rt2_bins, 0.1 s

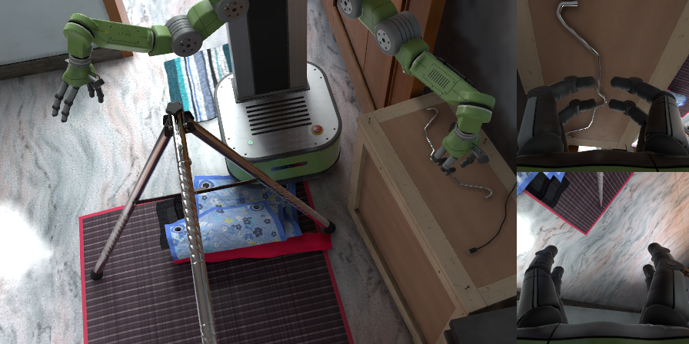R 216 -629 700, 22 -32 -92, 67 -64 38, 126, tips 18 -74 147, 18 74 147, -18 74 147, -18 -74 147. L 633 387 643, -1 -1 -100, 29 -96 0, 18, tips 18 17 131, 18 -17 130, -18 -17 130, -18 17 130. Camera 1465 -229 2064, -55 5 -84, 19 98 -6

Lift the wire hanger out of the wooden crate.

0 128 128 128 128 128 128 0 128 128 128 128 128 128 128 128 128 128 128 128 128 131 127 128 128 129 219 128 128 128 128 128 128 128 128 128 128 128 128
